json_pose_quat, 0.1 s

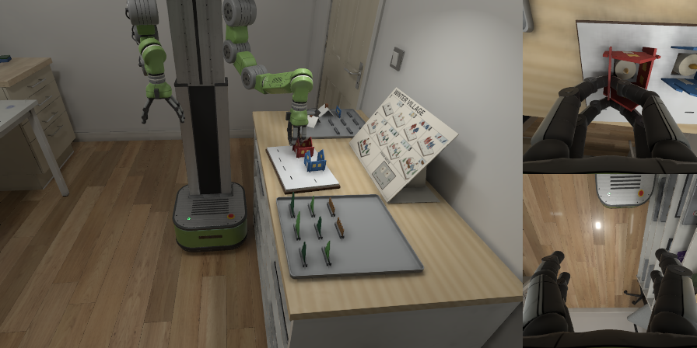R 367 -125 1006, 0 0 -100, 0 100 0, 126, tips 18 -74 147, 18 74 147, -18 74 147, -18 -74 147. L 447 405 924, -1 0 -100, 99 11 -1, 0, tips 18 5 146, 18 -7 146, -18 -4 146, -18 6 145. Base. Camera 1531 128 1524, -82 10 -57, 11 99 3
{"right": {"position": [0.367, -0.125, 1.006], "rotation": [0.001, 0.000, -1.000, 0.000], "gripper": 0.126, "thumb": [0.018, -0.074, 0.147], "index": [0.018, 0.074, 0.147], "middle": [-0.018, 0.074, 0.147], "ring": [-0.018, -0.074, 0.147]}, "left": {"position": [0.447, 0.405, 0.924], "rotation": [0.005, -0.669, -0.743, 0.003], "gripper": 0.000, "thumb": [0.018, 0.005, 0.146], "index": [0.018, -0.007, 0.146], "middle": [-0.018, -0.004, 0.146], "ring": [-0.018, 0.006, 0.145]}, "base": [0.000, 0.000, 0.000]}

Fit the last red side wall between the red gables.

{"left": {"position": [0.447, 0.405, 0.920], "rotation": [0.005, -0.669, -0.743, 0.002], "thumb": [0.017, -0.020, 0.130], "index": [0.020, 0.028, 0.123], "middle": [-0.018, 0.030, 0.122], "ring": [-0.018, -0.026, 0.123]}}
